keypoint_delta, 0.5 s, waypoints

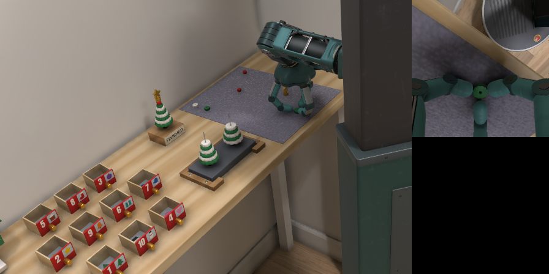R 109 736 1159, 0 100 0, -61 0 -79, 23, tips 0 -20 136, 17 10 137, -17 10 137. Base. Camera 1592, -10 55 83, 99 17 0

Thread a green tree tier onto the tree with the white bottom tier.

R500501499486499483514499519t500506500i492495500m508495500 B500500500
